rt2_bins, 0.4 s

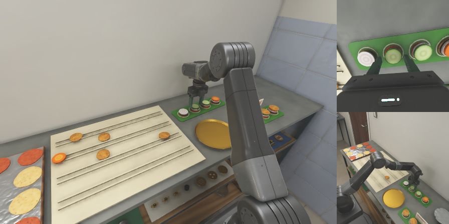R 672 -246 46, 0 0 -100, 0 -100 0, 64. Base. Camera 44 319 601, 69 -41 -60, -49 -87 3

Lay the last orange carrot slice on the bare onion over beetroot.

0 126 175 149 128 128 128 108 128 128 128
